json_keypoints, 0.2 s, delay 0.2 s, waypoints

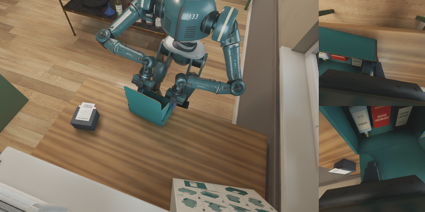R 483 -64 897, 61 -3 -79, 5 100 0, 0. L 399 115 792, 35 -1 -94, 5 100 1, 9. Base. Camera 926 245 1722, -47 -19 -86, -44 90 4
{"right": {"points": [409.6, -60.7, 992.5, 482.2, -74.0, 897.3, 483.2, -54.0, 897.4]}, "left": {"points": [357.3, 116.2, 904.8, 399.4, 129.6, 792.3, 398.1, 100.7, 792.1]}, "base": [0.0, 0.0, 0.000]}

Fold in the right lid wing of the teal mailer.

{"right": {"points": [345.4, -88.8, 994.8, 405.9, -101.5, 891.4, 406.9, -81.5, 891.4]}, "left": {"points": [356.6, 115.6, 904.9, 398.7, 128.0, 792.4, 397.2, 101.0, 792.1]}, "base": [-0.2, 0.4, -0.001]}
